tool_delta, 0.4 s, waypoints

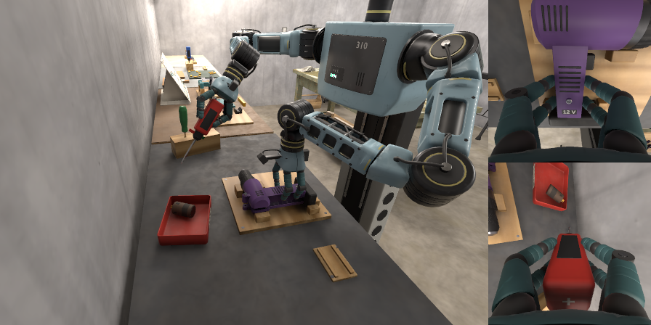R -107 268 739, -51 76 -39, -80 -59 -11, 33, tips 19 -25 130, 19 24 130, -19 24 130, -19 -27 130. L 126 423 590, 0 100 0, -25 0 97, 33, tips 19 25 130, 19 -25 131, -19 -25 131, -19 25 131. Base. Camera 489, 1 49 87, 100 -1 0

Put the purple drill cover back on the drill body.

R500500499500500500486t499526489i500461479m500461479r500540480 L500501503500500500485t500475490i500540478m500541478r500460478 B500500500
